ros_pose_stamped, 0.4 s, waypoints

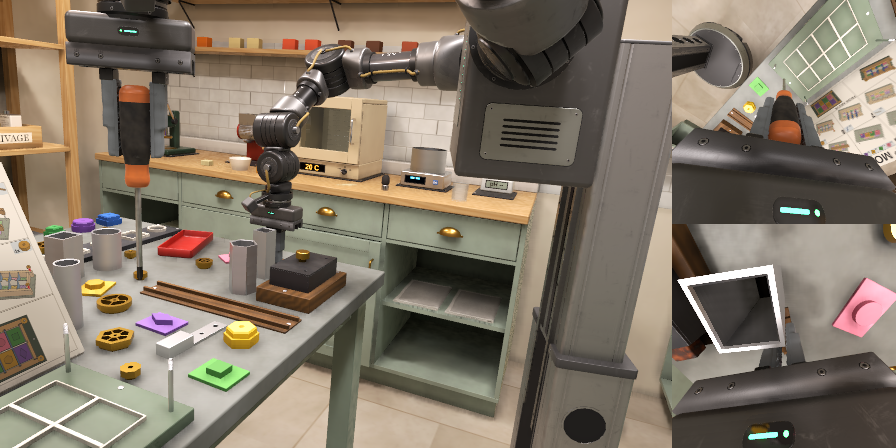R 494 -188 29, 0 0 -100, 98 -21 0, 8. L 459 400 329, 0 0 -100, 93 37 0, 29. Base. Camera 161 867 388, 18 -95 -24, -98 -20 7
right_pose: {position: {x: 0.4936, y: -0.1883, z: 0.0288}, orientation: {x: -0.779, y: -0.627, z: 0.001, w: 0.000}}
right_gripper: {position: 0.0079}
left_pose: {position: {x: 0.4594, y: 0.4002, z: 0.3290}, orientation: {x: -0.563, y: -0.827, z: -0.001, w: 0.002}}
left_gripper: {position: 0.0289}
base: {forward: 0.0000, left: 0.0000, turn_left: 0.000}

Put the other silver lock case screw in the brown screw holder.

right_pose: {position: {x: 0.4937, y: -0.1878, z: 0.0254}, orientation: {x: -0.778, y: -0.628, z: 0.000, w: 0.000}}
right_gripper: {position: 0.0051}
left_pose: {position: {x: 0.4595, y: 0.4001, z: 0.3293}, orientation: {x: -0.563, y: -0.827, z: -0.001, w: 0.002}}
left_gripper: {position: 0.0002}
base: {forward: -0.0001, left: 0.0000, turn_left: 0.000}
